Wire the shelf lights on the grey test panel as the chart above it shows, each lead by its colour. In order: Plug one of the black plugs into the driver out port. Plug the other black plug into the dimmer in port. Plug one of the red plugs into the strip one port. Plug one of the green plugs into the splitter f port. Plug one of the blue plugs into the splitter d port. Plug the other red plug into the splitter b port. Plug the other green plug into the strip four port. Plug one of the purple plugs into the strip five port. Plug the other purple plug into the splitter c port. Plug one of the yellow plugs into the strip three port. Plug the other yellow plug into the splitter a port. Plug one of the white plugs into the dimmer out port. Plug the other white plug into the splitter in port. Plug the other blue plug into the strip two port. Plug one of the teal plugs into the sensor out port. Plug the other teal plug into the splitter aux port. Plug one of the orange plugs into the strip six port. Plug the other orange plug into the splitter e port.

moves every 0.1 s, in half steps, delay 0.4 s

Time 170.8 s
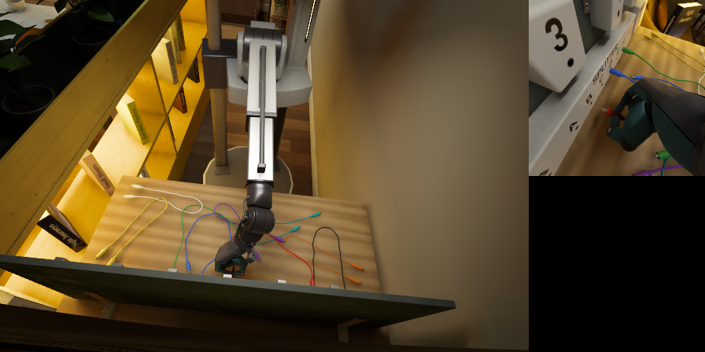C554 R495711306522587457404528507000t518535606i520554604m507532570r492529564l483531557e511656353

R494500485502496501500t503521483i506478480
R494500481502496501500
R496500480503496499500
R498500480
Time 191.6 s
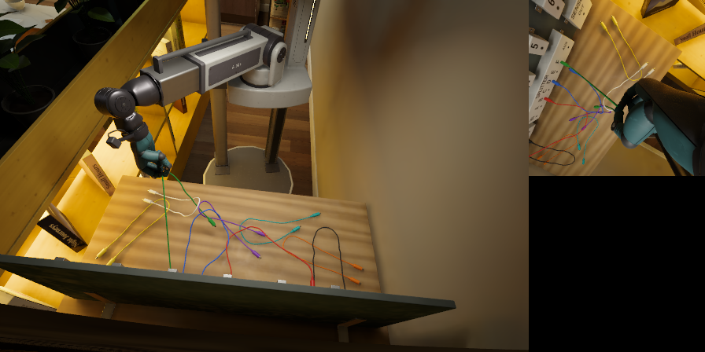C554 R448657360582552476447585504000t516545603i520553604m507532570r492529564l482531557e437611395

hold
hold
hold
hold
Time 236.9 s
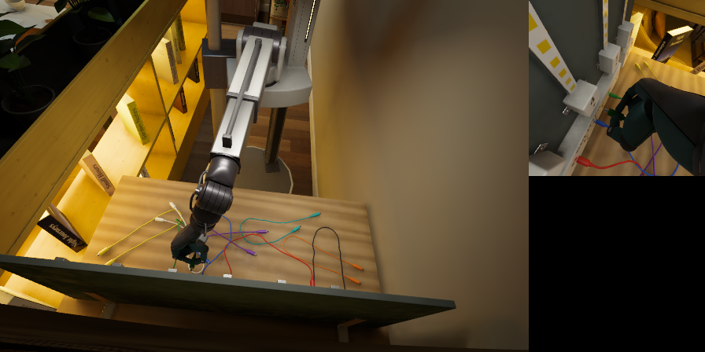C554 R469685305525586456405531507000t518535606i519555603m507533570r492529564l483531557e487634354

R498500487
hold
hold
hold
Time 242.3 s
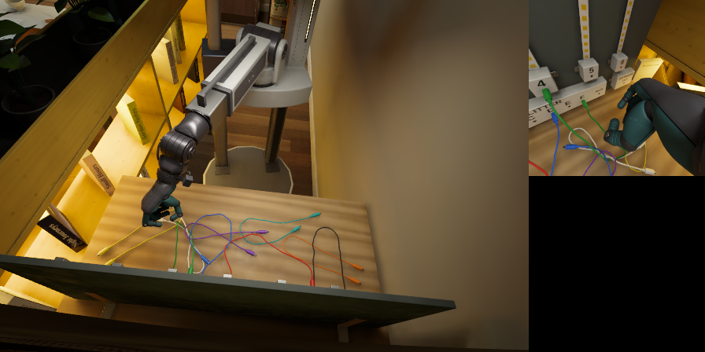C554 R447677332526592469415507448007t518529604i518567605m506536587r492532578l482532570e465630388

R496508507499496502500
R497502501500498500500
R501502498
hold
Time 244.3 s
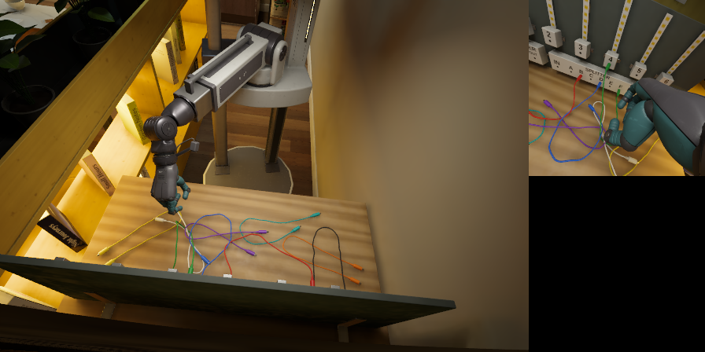C554 R457676347531595495486499401007t518529604i518567605m506536587r492532578l482532570e455630400

R539578511499454504500
R535586510499458502500
R529586508499464502500
R523582506499470502500
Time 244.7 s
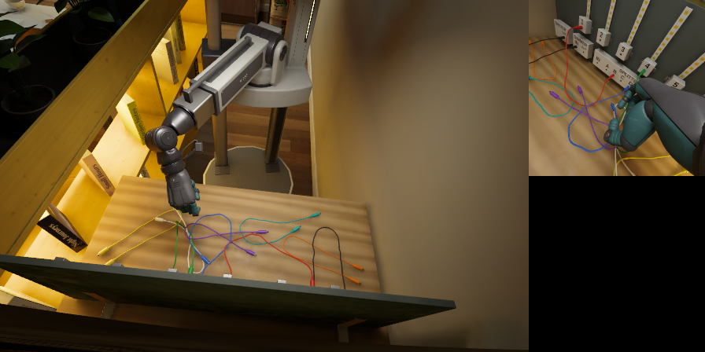C554 R467684351527596507526500403007t518529604i518567605m506536587r492532578l482532570e454635396

R518570504499478502500
R514556503499486502500
R508538501499492502500
R502522501
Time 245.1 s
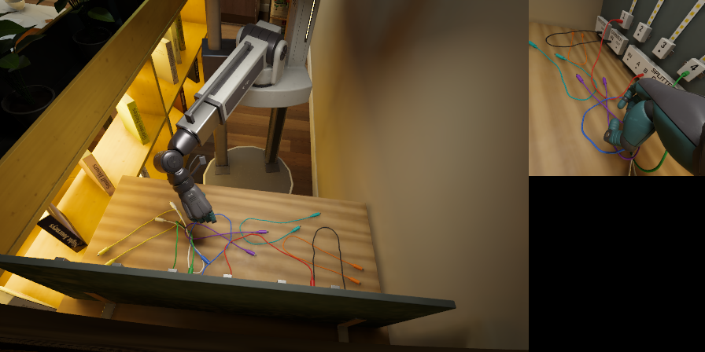C554 R474703353522597513553499415007t518529604i518567605m506536587r492532578l482532570e456649390

R500510500
hold
hold
hold
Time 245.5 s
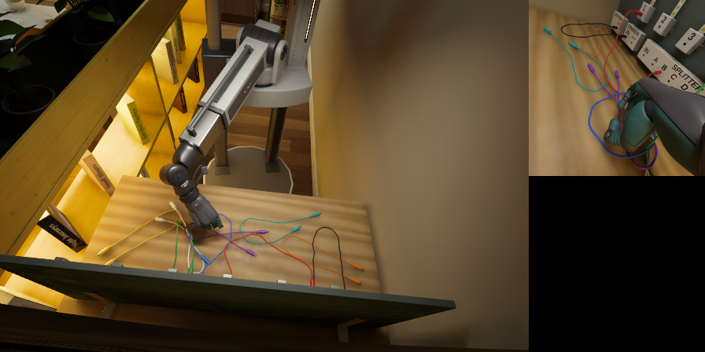C554 R477714354520597515562500421007t518529604i518567605m506536587r492532578l482532570e457660388

R500506500t500503500i501496499
R502512501t500505500i501495499
R502516501i501495499
R500516500i501495499
R500518500i501495499
R500522500t500501500
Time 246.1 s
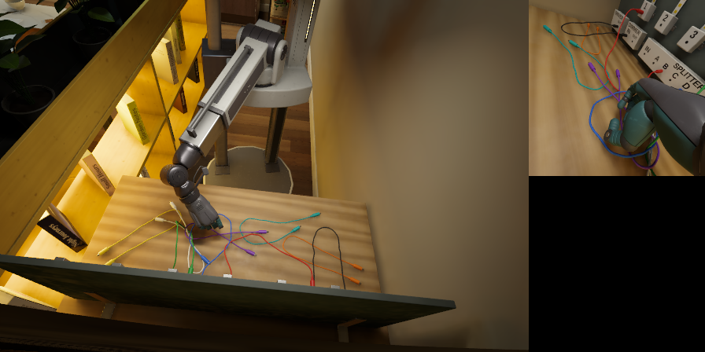C554 R476715354520597515561500421007t518529604i518566605m506536587r492532578l482532570e457661388

R500524500t500502500i500496499
R501526498t500503500i500496499
R501522498t500504500i500496499
R499516497t500504500i501496499
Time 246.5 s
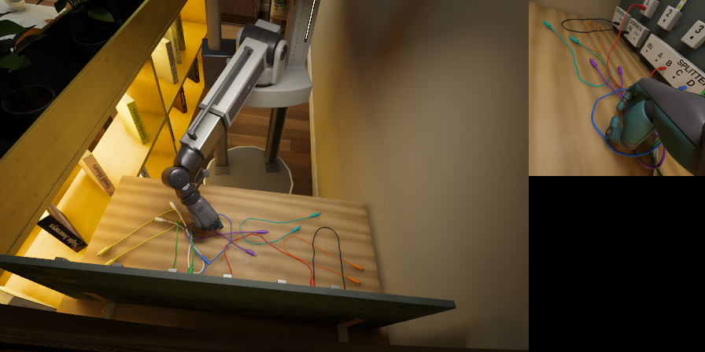C554 R477719355520597515561500421000t518534604i519560604m506536587r492532578l482532570e457664388

R498510499t500504500
R500504500i501496499
Rt499503501i500496499
hold
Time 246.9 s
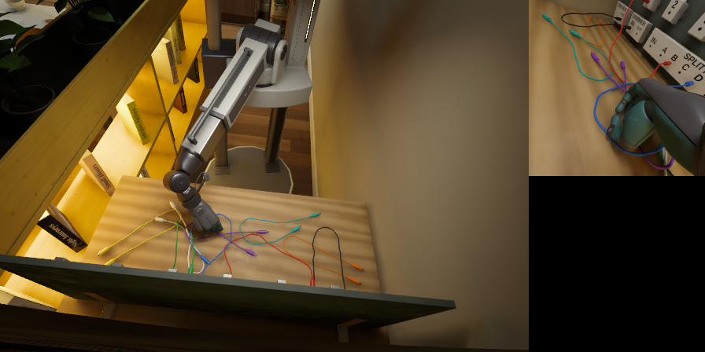C554 R477724355520597515561500421000t518537604i519555603m506536587r492532578l482532570e457669388

Rt499503501
R502506501t500503500
R503506503500498500500
R504506508502496501500t500503500
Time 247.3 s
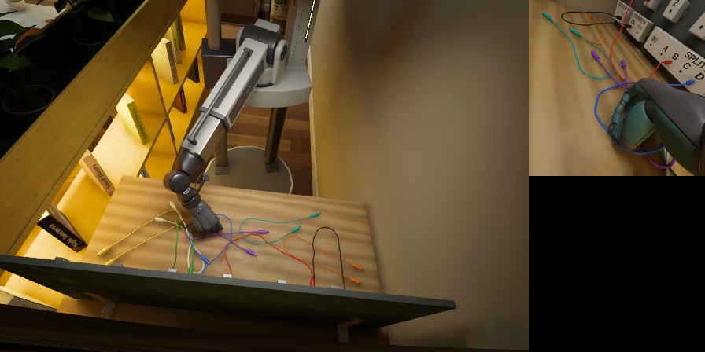C554 R476725355520597515561500421000t518540603i520552603m506536587r492532578l482532570e457669388

R506504515502496501500
R509504524500494500500
R511504531501492498500
R511504535501490498500t501500499i501496497m500500499
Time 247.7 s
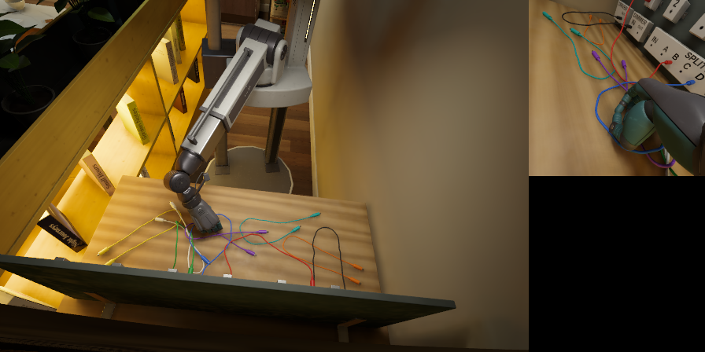C554 R477725355519597515562500421000t517541603i520552603m506536587r492532578l482532570e457669389

R513504538500490500500t503509494i503489491m500499496r500499497l501500498
R514504541500490500500t504518486i505482483m500498496r500499496l501499496
R517504544502488501500t505523480i506479478m500498496r500499496l502499496
R524502542502486501500t505523481m500498496r500499496l502499496
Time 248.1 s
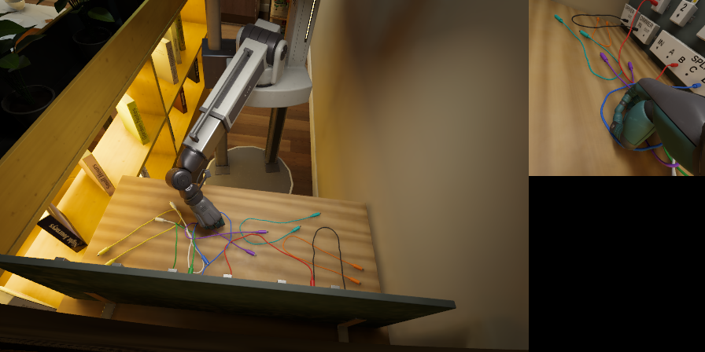C554 R478725360519597516565500424000t516542603i520552603m506536587r492532578l482532570e458669392

R530502537501486498500m500498496r500499496l502500496
R538502532501484498500m500499496r500499496l501499496
R544502525502484501500m500499496r500499496l501499496
R551502519502484501500m500499496r500499496l500499496
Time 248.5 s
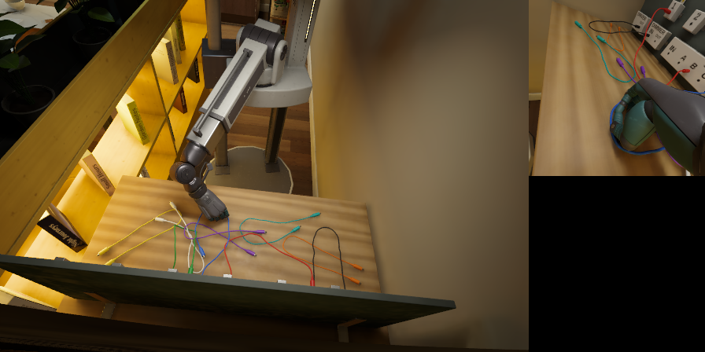C554 R481725369517597517571500430000t517542602i520550601m507535583r492531575l482531567e461669398

R557504517501484498500m500499496r500499496
R561504514501488498500m500499496r500499496
R560502510500490500500t509521484m500499496r500499496l501501498
R558500503t509515491i502490491m500500496r500500496
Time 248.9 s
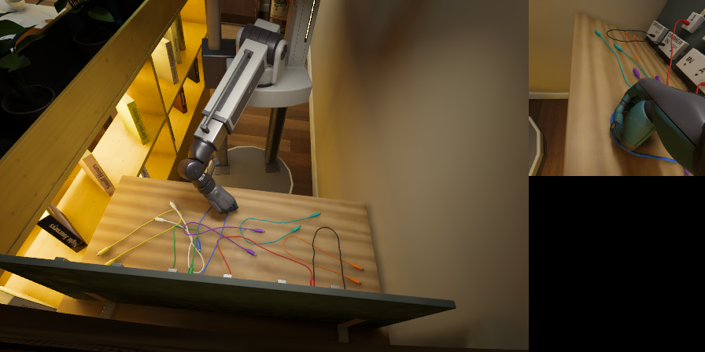C554 R489725375515597519578500438000t516543602i520550601m507533579r492530571l484530562e467668401

R558500498500498500500t506513492i498501509m500500496
R554500497501498498500i498503511r500500497l500501499
R550500496t506512490i499502508r499500497
R544500496t502488507i496520516m500500501r499501498l499500502
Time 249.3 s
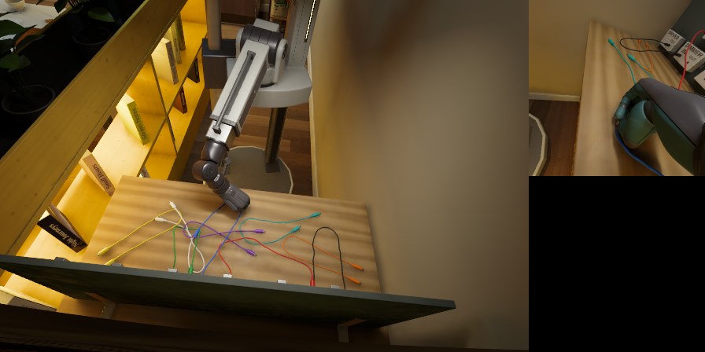C554 R501725378513597521584500446000t515553595i525534584m507533573r492528567l483530558e477668402

R537500496m500500507r499501505l499500507
R530500498m499501511r500501508l500500510
R524500498i497514510m499502512r500501509l500501510
R516502497t505502497i499506506m500501503r500500501l500500503
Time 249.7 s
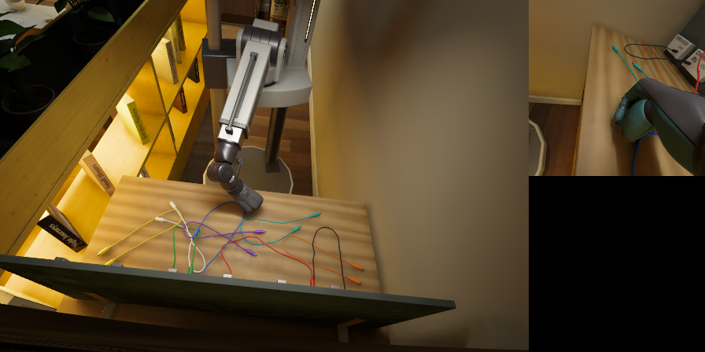C554 R513725378513597521585500447000t516557597i524533588m507533570r492528564l483531556e486668401

R509502497t505500499i498508507m500499496r500499496l500499496
R503492499t504497500i498510509r500499496l501499496
R500478500t505495501i500512510m500500501r500500498l501500500
R499458497t504496500i498511509m500501506r500501503l501501505
